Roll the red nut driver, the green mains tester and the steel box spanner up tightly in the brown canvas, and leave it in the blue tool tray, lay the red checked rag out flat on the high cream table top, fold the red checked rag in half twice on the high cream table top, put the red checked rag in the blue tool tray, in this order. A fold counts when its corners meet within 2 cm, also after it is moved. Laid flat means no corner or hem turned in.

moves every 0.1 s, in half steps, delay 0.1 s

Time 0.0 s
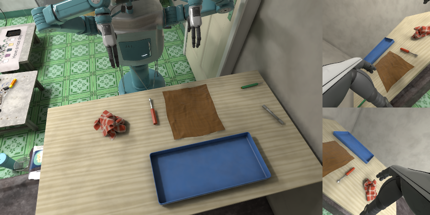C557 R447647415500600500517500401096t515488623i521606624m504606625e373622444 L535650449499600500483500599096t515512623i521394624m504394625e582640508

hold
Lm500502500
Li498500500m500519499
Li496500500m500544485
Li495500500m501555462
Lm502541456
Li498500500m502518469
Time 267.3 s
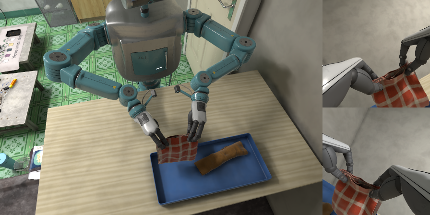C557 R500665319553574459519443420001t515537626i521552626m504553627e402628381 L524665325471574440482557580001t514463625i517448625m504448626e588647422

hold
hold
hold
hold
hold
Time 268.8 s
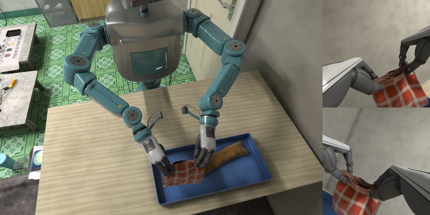C557 R506669296551577462518447417001t515537626i521552626m504553627e420631378 L529669301468577444483553583001t514463625i517448625m504448626e574645412

R505532473 L505532473
R506534476 L506536476
R504534480 L505532478
R504520488 L502520488
R500506496
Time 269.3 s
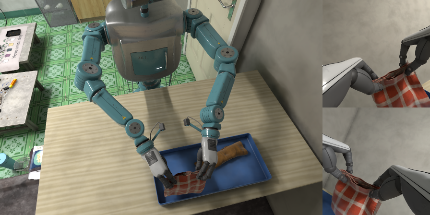C557 R507678289551577462518447417001t515537626i521552626m504553627e428639377 L531678293468577444482553583001t514463625i517448625m504448626e567649408

hold
R500500500
hold
hold
hold
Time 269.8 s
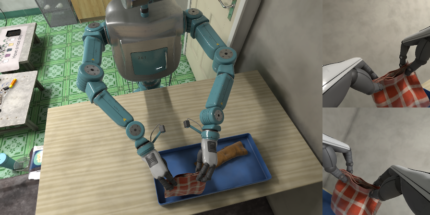C557 R507679288551577462518447417001t515537626i521552626m504553627e428640377 L531678293469577444482553583001t514463625i517448625m504448626e566650408

L499500502
hold
L500502500502500501500
hold
hold
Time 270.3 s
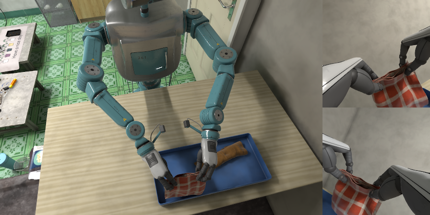C557 R507679288551577462518447417001t515537626i521552626m504553627e428640377 L531679293468577444482553583001t514463625i517448625m504448626e566650408

hold
hold
hold
hold
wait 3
R501514494503500499500 L500512496503500499500
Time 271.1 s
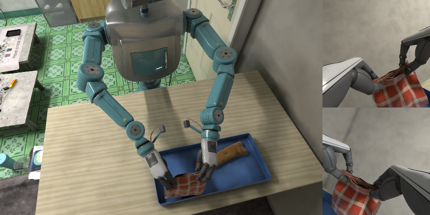C557 R507678288551577462518447417001t515537626i521552626m504553627e428640377 L531679293468577444482553583001t514463625i517448625m504448626e566650408

R502528492506500501500 L502526492504500500500
R500534500506500501500 L500532500506500501500
R498528512506500501500 L497530514506500501500
R492524528506500501500 L494524529506500501500
R492520537506500501500 L492522537505500503500
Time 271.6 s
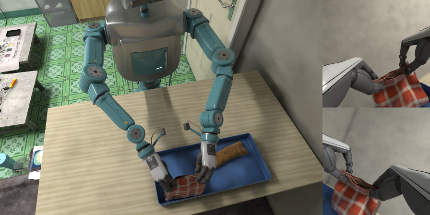C557 R507684288551579465518450415001t515537626i521552626m504553627e430643377 L531684294468579447482550585001t514463625i517448625m504448626e565651408

R489522542506500501500e459496497 L492522541505500503500
R490524545e461498497 L490524545e537514520
R490526545504500502500e462506498 L490526545504500500500
R490530545504500502500e464512499 L490530545504500500500
R491532543506500501500 L491532543506500501500
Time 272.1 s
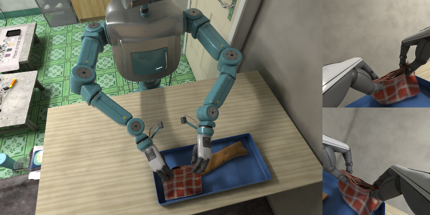C557 R505691299550580468518454413001t515537626i521552626m504553627e420643376 L528691304467581451481546587001t514463625i517448625m504448626e574655413

R492534541506500501500 L492534541506500501500
R492536537510500503500 L492536537510500503500
R493540530512498504500 L493538530512502504500
R495540527512498502500 L492540528512502502500
R495540527512500502500 L493540526512500502500
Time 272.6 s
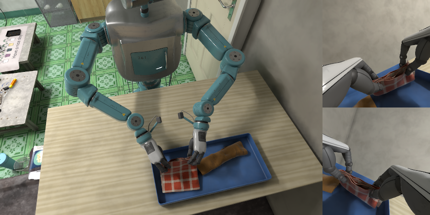C557 R503700309549583474519460410001t515537626i521552626m504553626e414646376 L526700314466583456481539590001t514463625i517448625m504448626e580660417

R494534520512500502500e503500499 L496534520512500502500
R497528514510500503500e504496500 L500528513510500503500
R498524508510500503500e507498499 L500526509510500503500
R498524508510500503500e507500499 L498524508510500503500
R500514504e504500500 L498514504506500501500
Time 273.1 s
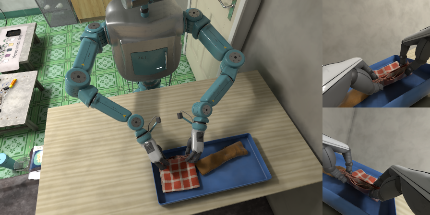C557 R501709314547587483520471406001t515537626i521552626m504553626e414647376 L525709320464587466480529594001t514463625i517448625m504448626e580662417

Re502500501 L499504502
hold
hold
hold
hold
R500502504t503526490 L500502504t504476491i503515494
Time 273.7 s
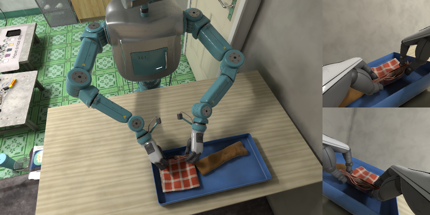C557 R501710315546587484520472406001t515537626i521552626m504553626e415647376 L525710320464587467480527594001t514463625i517448625m504448626e580662417

R499502506t502517493i499490496m500496497 L502502510t503484494i503509496m500503497
R499502506t501502497i500507500m500507498 L502500510t502499498i502495500m500493499
R499498506t500491499i500513500m500512500 L501498507t500509499i501486500m500488499
R499496506t500489499i500516500m500514500 L497496505t500512500i501484500m500486500
R498492504t500489500i500512499 L498492504i501488500
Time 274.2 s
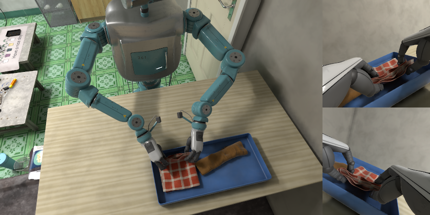C557 R501710316546587484520472406013t515533624i521560626m504562625e414648376 L525710322464587467480527594012t515467624i521440626m504439625e581662418

R499488506t500495500i500505499m500504500 L500488504t500505500i500496499m500496500
R499486506 L499486506t500501500i500500499
R498482508i500499500 L498482508i500501500
R497478510m500499500 L499478511
R497472514e490474502 L497472514e512480504
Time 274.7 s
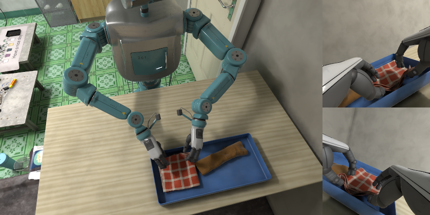C557 R501707318546587484520472406027t515526624i521568625m504568626e412645377 L525707324464587467480527594027t515474624i521432625m504432625e582661419

R497466519t500501500e487468502 L495466518e513476505
R493454526e481460506 L493454526e518472509
R492442532e477456509 L493444535e520470513
R491432543e473450513 L491432543e523464517
R489432551e469448515 L489430551e524464519
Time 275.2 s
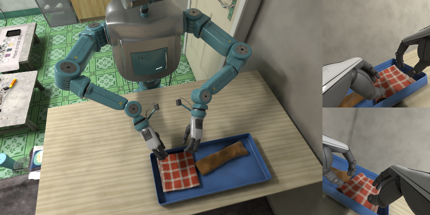C557 R499695325547587484520472406026t515526624i521567625m504567625e408637378 L523695330464587467480528594026t515474624i521433625m504432625e586655421

R486436561e468452517 L485436560e524466519
R484444564e466458518 L484444564
R485458562e471466516 L485458562
R489470555 L487470554
R491484543 L491484543
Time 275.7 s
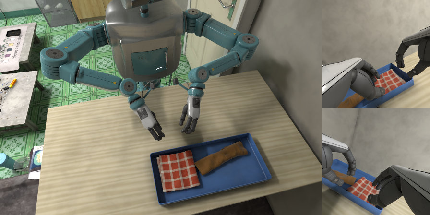C557 R496681340546587484520472406026t515527624i521567625m504567625e400626382 L520681346464587467480528594026t515474624i521433625m504432625e592647426

R494492529 L494492529
R497498514 L497498514
hold
R500500500
hold
hold
